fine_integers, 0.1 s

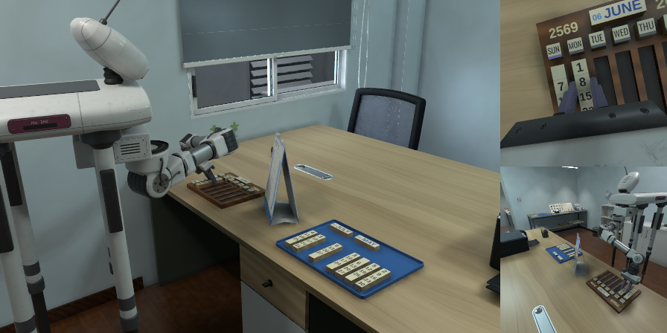R 595 569 787, 46 12 -88, 25 -97 0, 25. Base. Camera 64 -1351 1558, 33 88 -34, 93 -36 -3
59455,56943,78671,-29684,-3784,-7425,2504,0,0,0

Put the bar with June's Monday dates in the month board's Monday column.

59432,56938,78432,-29684,-3802,-7419,1897,1,6,0
